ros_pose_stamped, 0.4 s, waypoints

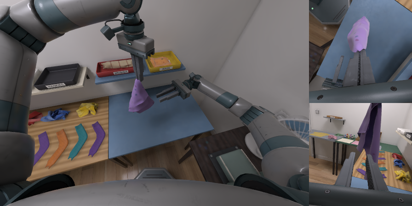R 515 -31 366, -45 89 -7, 89 46 0, 26. L 503 64 513, -1 1 -100, 59 81 0, 2. Base. Head 0 52. Camera 132 -1 807, 62 0 -79, 0 -100 0
right_pose: {position: {x: 0.5151, y: -0.0313, z: 0.3663}, orientation: {x: -0.382, y: -0.623, z: -0.356, w: 0.583}}
right_gripper: {position: 0.0256}
left_pose: {position: {x: 0.5030, y: 0.0642, z: 0.5135}, orientation: {x: -0.312, y: -0.950, z: -0.002, w: 0.004}}
left_gripper: {position: 0.0018}
base: {forward: 0.0000, left: 0.0000, turn_left: 0.000}
head: {pan: -0.001, tilt: 0.902}

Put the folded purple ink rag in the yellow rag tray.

right_pose: {position: {x: 0.5114, y: -0.0269, z: 0.3684}, orientation: {x: -0.381, y: -0.623, z: -0.356, w: 0.583}}
left_pose: {position: {x: 0.5033, y: 0.0648, z: 0.5137}, orientation: {x: -0.328, y: -0.945, z: -0.002, w: 0.004}}
left_gripper: {position: 0.0000}
base: {forward: 0.0001, left: 0.0000, turn_left: 0.000}
head: {pan: -0.001, tilt: 0.901}
